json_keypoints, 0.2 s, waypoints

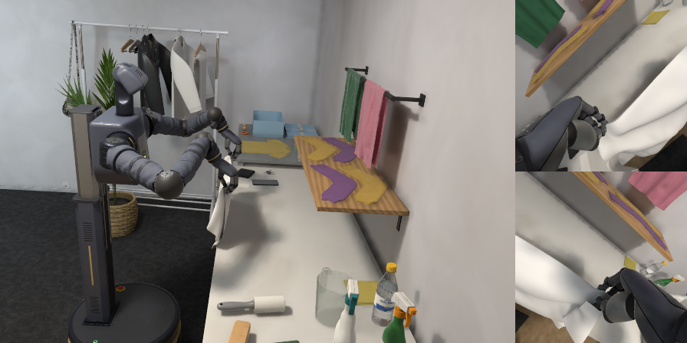R 482 -167 359, -6 0 -100, 100 0 -6, 0, tips 17 51 119, 23 63 127, 2 54 124, -13 51 122, -28 53 109. L 480 234 359, -6 1 -100, -99 11 6, 0, tips 16 -51 120, 22 -61 127, 2 -53 124, -12 -49 121, -28 -51 109. Base. Camera 565 -1775 1042, 2 94 -35, 100 0 6
{"right": {"points": [489.7, -166.8, 478.4, 472.0, -167.0, 359.3, 491.9, -167.0, 358.0], "thumb": [16.7, 50.7, 119.4], "index": [22.7, 62.8, 126.6], "middle": [2.1, 53.8, 123.7], "ring": [-12.7, 51.2, 121.9], "little": [-27.7, 53.2, 108.9]}, "left": {"points": [488.0, 232.7, 478.5, 470.4, 234.9, 359.4, 490.2, 232.7, 358.1], "thumb": [16.5, -50.9, 119.7], "index": [22.5, -61.3, 126.9], "middle": [2.2, -53.2, 124.1], "ring": [-12.0, -49.5, 121.1], "little": [-27.6, -51.2, 109.4]}, "base": [0.0, 0.0, 0.000]}

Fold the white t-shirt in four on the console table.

{"right": {"points": [525.1, -166.4, 459.6, 507.0, -166.7, 340.5, 527.0, -166.6, 339.2], "thumb": [21.2, 79.7, 99.4], "index": [19.5, 32.1, 112.5], "middle": [4.4, 43.5, 118.8], "ring": [-12.7, 51.7, 121.9]}, "left": {"points": [522.5, 234.2, 459.2, 504.5, 236.2, 340.2, 524.4, 234.3, 338.8], "thumb": [21.0, -79.7, 99.5], "index": [18.9, -31.1, 112.4], "middle": [4.4, -43.2, 118.3], "ring": [-12.0, -49.4, 121.1]}, "base": [0.2, 0.0, 0.000]}
